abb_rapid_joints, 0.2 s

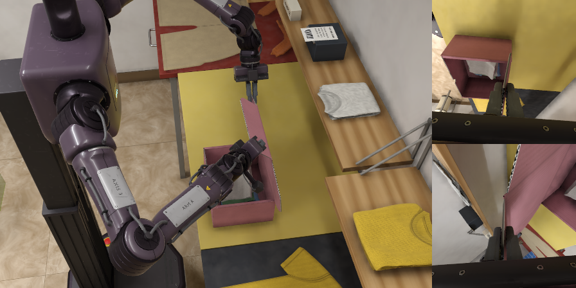R joints 47 67 -77 116 -7 -4 0, 521 -90 347, 58 70 -42, -59 0 -81, 7. L joints 94 42 -123 78 -40 32 44, 559 188 263, 0 -50 -87, 100 -1 0, 6. Torso joints 944. Base. Camera 272 -982 1397, 9 65 -75, 99 -14 -1
T_ROB_R: MoveAbsJ [46.8,66.7,-76.8,115.9,-6.9,-4.2,0.1], vmax, fine, tool0;
T_ROB_R: g_MoveTo 6.6;
T_ROB_L: MoveAbsJ [93.9,42.3,-123.0,77.8,-40.0,31.7,43.9], vmax, fine, tool0;
T_ROB_L: g_MoveTo 6.4;
Set_torso [944.4];
Set_base [0.0,0.0,0.0];

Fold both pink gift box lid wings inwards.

T_ROB_R: MoveAbsJ [43.5,66.5,-78.0,115.6,0.6,-3.6,-6.9], vmax, fine, tool0;
T_ROB_R: g_MoveTo 7.2;
T_ROB_L: MoveAbsJ [93.9,42.2,-123.0,77.6,-40.2,32.1,43.9], vmax, fine, tool0;
T_ROB_L: g_MoveTo 7.4;
Set_base [0.0,-0.1,0.0];
